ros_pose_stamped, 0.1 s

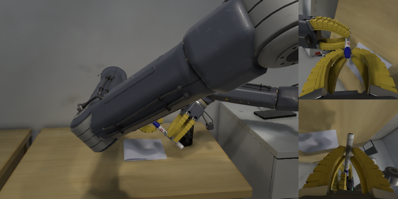R 607 143 836, -10 72 -69, -93 18 32, 14. L 647 181 869, -12 -64 -76, -31 75 -58, 13. Camera -273 536 1275, 90 -32 -29, -34 -94 0
right_pose: {position: {x: 0.6070, y: 0.1428, z: 0.8360}, orientation: {x: -0.537, y: 0.746, z: 0.348, w: 0.185}}
right_gripper: {position: 0.0135}
left_pose: {position: {x: 0.6466, y: 0.1806, z: 0.8693}, orientation: {x: 0.130, y: -0.929, z: 0.329, w: 0.110}}
left_gripper: {position: 0.0131}

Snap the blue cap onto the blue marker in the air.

right_pose: {position: {x: 0.6091, y: 0.1480, z: 0.8426}, orientation: {x: -0.536, y: 0.744, z: 0.351, w: 0.189}}
right_gripper: {position: 0.0014}
left_pose: {position: {x: 0.6419, y: 0.1694, z: 0.8573}, orientation: {x: 0.131, y: -0.929, z: 0.328, w: 0.109}}
left_gripper: {position: 0.0003}
